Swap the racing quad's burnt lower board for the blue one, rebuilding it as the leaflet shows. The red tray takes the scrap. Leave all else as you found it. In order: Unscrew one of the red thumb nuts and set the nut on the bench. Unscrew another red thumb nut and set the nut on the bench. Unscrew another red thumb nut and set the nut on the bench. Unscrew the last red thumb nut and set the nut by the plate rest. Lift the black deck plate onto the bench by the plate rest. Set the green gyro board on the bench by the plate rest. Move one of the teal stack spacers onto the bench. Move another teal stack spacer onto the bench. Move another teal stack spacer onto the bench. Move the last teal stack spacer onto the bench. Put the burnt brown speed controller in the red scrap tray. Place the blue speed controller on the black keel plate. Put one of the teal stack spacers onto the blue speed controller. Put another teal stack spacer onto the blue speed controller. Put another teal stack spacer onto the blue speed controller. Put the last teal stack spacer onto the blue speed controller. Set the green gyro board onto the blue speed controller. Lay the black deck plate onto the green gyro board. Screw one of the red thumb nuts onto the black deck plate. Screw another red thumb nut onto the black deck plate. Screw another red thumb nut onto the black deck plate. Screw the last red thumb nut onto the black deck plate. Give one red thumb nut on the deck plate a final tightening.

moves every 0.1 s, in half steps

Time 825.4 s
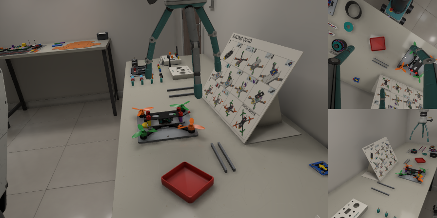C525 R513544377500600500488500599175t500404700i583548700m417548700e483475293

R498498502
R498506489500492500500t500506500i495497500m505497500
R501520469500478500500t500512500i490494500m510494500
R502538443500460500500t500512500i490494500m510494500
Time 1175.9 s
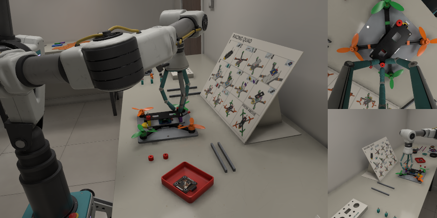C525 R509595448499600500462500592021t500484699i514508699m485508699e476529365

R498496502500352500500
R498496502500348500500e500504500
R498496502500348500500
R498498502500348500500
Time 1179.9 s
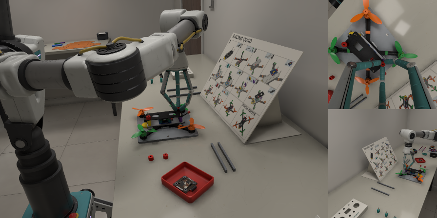C525 R509595448499600500594501534010t500490699i511505699m491506699e476535366

R497498503498642498500
R499498504500646500500t500509497i486494495m512492496
R500498502500648500500t500510496i484493494m513491495
R500498502500648500500t500512496i482492493m515490494
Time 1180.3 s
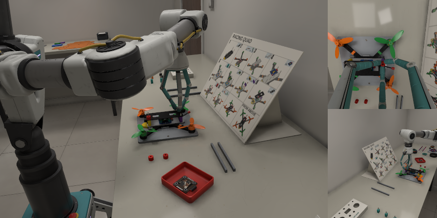C525 R509595448499600500587501451009t500490699i512505699m491505699e476534366

R498498502500648500500e498494498
R498498502500648498500i482493493m514491494
R498498500500650498500
R498498500500650500500
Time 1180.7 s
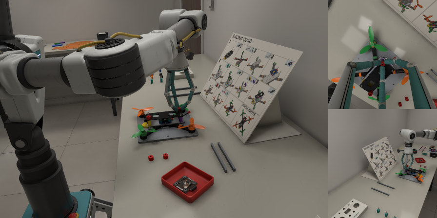C525 R509595448500600500519500402009t500490699i511505699m491505699e476532366

R498498500500640500500
R498498500500600500500
hold
hold
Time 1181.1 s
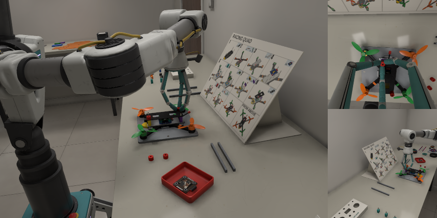C525 R509595448500600500465500406009t500490699i511505699m491505699e476532366

hold
hold
R498498500500524500500
R498498500500546500500t500512496m513490494
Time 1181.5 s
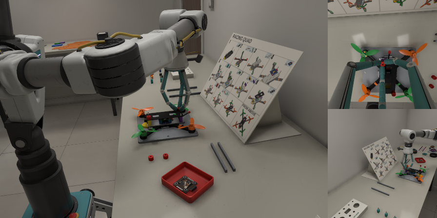C525 R509595448500600500458500409009t500490699i511505699m491505699e476532366

R498498500500564500500
R496498499500570500500e500494500
R496498499500572500500
R496498499500572500500
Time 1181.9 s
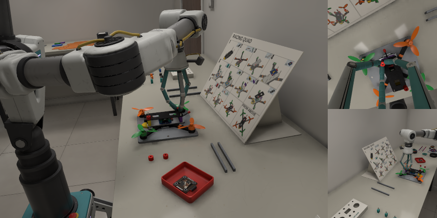C525 R509595448500600501426500433009t500490699i511505699m491504699e476532365

R497498497498570502500
R498498500498570502500
R498498500498570500500
R498498500500570500500
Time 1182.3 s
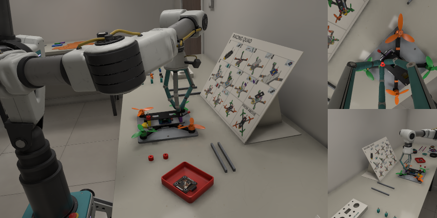C525 R509595448500600500405500469009t500490699i511505699m490504699e476531366

R496498499500570500500
R496498499500572500500
R496498499500572500500
R496498499500572500500
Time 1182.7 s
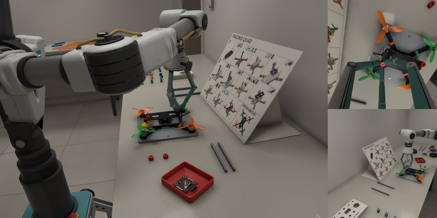C525 R509595448500600500401500510009t500490699i511505699m490504699e476531366

R496498499500570500500
R496498499500570500500e498496498
R496498499498570500500
R496498499498570500500
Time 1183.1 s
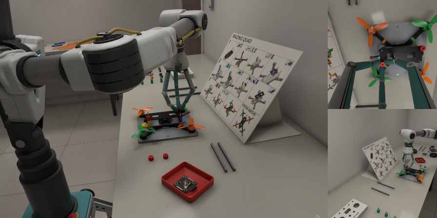C525 R509595448500600500413500550009t500490699i511505699m490504699e476530365

R496498499500572502500
R496498499500572502500
R496498499500572500500i482495494m514491494
R496498501500570500500
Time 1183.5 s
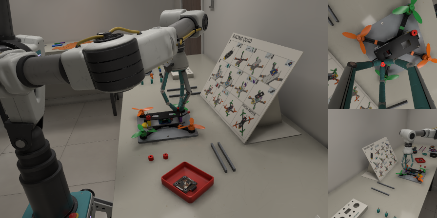C525 R509595448500600500441500581009t500490699i511505699m491505699e476530366

R496498501500570500500
R494498501500570500500
R494498501500570500500e498494498
R494498501500568500500
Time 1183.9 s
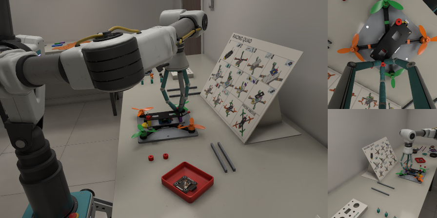C525 R509595448500600500479500598009t500491699i511505699m491505699e476529365

R495498503500548500500
R495498503
Ri480496493m512487494
hold
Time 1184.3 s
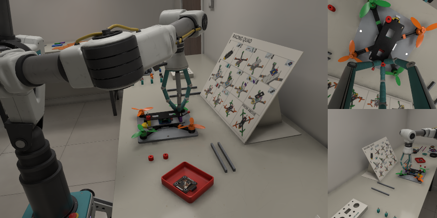C525 R509595448500600500494500600009t500490699i511504699m491506699e476528365

hold
Rt500506498i490498497m506493497
Rt500501500i501500500m501500500
Rt500499500i501501500m500501500
Rt500498500i502501500m499500500
Rt500498500i502502500m499500500
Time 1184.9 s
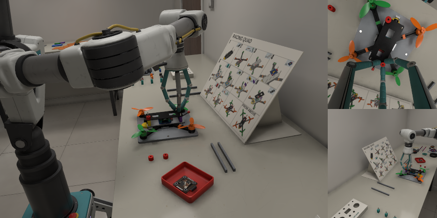C525 R509595448500600500494500600014t500488699i514505699m489508700e476528365

Rt500498500i502502500m498501500
Rt500495500i503503500m495502499
Ri502502500
Ri501502500m497500500
Rt500499500
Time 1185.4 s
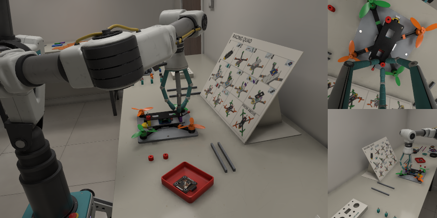C525 R509595448500600500494500600023t500483699i516509700m484509699e476528365

hold
Rt500499500
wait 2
R495472493500486500500
R492450480500464500500
R483448445500426500500
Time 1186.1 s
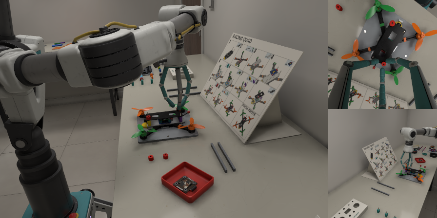C525 R508591446500600500482500598024t500482699i516509700m484509700e475527364

R476468413498394500500
R471490389498372500500
R469502381498362500500
R467508380498358502500e434520398
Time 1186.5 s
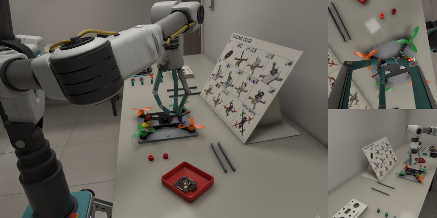C525 R504589427501600500421500561024t500482699i516509700m484509700e468528350

R467510380498358502500e428520400
R467510380498358502500e422520405
R469512381498358500500e416520408
R470520385498360500500
